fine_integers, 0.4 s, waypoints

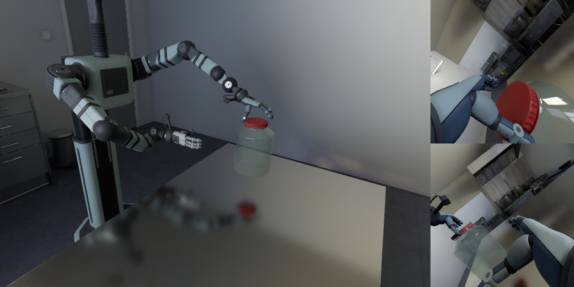R 535 103 967, 60 80 -1, 80 -60 -1, 81, tips 12 -31 89, 18 110 89, 3 110 91, -10 111 87. L 751 250 1045, 30 4 -95, -94 -15 -30, 81, tips 19 27 94, 16 -101 97, 2 -101 98, -11 -100 96. Camera 1171 -786 1410, -48 78 -40, 84 54 3
53518,10313,96712,-16689,-8326,-16556,8060,1246,-3086,8923,1804,10984,8936,326,11043,9064,-1045,11143,8726,75072,24985,104469,-22010,18802,-2962,8060,1948,2676,9365,1643,-10107,9716,221,-10149,9765,-1147,-9989,9606

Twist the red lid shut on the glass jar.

53623,10372,96642,-16701,-8332,-16540,8060,1245,-3042,8932,1809,11009,9017,354,11032,9029,-1052,11145,8721,76627,25220,104785,-22000,18772,-2954,8039,593,3484,8308,1743,-11007,8916,321,-11049,9065,-1018,-11145,8775
